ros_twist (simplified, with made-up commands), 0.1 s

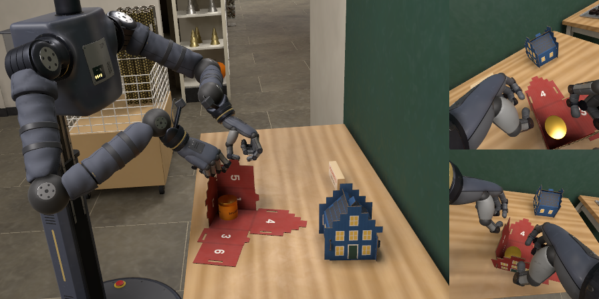R 468 -87 956, 0 43 -90, 100 -8 -4, 23, tips 17 20 107, 17 71 107, 6 44 68, -10 40 60, -22 40 55. L 540 -13 953, 3 -34 -94, -100 -7 0, 10, tips 17 -28 106, 18 -62 108, 6 -43 74, -10 -40 65, -22 -39 59. Base. Camera 894 -1263 1555, -29 87 -39, 96 28 -7

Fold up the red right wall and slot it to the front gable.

right_twist: {linear: {x: 0.071, y: -0.190, z: -0.024}, angular: {x: 0.33, y: -0.04, z: 0.19}}
right_gripper: {position: 0.024}
right_thumb: {thumb_x: 0.000, thumb_y: 0.000, thumb_z: 0.000}
right_index: {index_x: 0.000, index_y: 0.000, index_z: 0.000}
right_middle: {middle_x: 0.000, middle_y: -0.006, middle_z: 0.012}
right_ring: {ring_x: 0.000, ring_y: 0.000, ring_z: 0.000}
right_little: {little_x: 0.000, little_y: 0.001, little_z: 0.015}
left_twist: {linear: {x: -0.025, y: -0.017, z: 0.064}, angular: {x: 0.04, y: 0.00, z: 0.04}}
left_gripper: {position: 0.003}
left_thumb: {thumb_x: 0.000, thumb_y: 0.000, thumb_z: 0.000}
left_index: {index_x: 0.001, index_y: -0.010, index_z: 0.004}
left_middle: {middle_x: 0.000, middle_y: 0.000, middle_z: 0.000}
left_ring: {ring_x: 0.000, ring_y: 0.000, ring_z: 0.000}
left_little: {little_x: 0.000, little_y: 0.000, little_z: 0.000}
cmd_vel: {linear: {x: 0.000, y: 0.000}, angular: {z: 0.00}}
